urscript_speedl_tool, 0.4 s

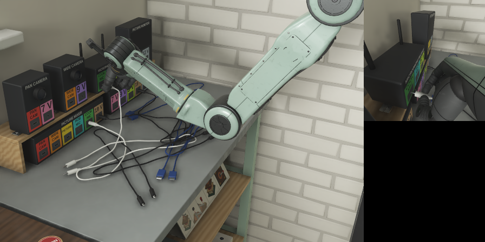R -220 585 1352, -46 85 26, 50 0 87, 0, tips 22 42 128, 25 66 131, 8 54 77, -14 51 68. Base. Camera 707, 1 46 89, 100 -2 0

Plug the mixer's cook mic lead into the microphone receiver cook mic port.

speedl(in_tool([0.010, 0.001, 0.000, -0.04, 0.00, 0.07]), a=5)
rq_move(255)
set_thumb([0.001, 0.010, -0.006])
set_index([0.002, -0.010, -0.007])
set_middle([-0.001, 0.000, -0.003])
set_ring([0.001, 0.002, -0.003])
set_base([0.000, 0.000, 0.000])
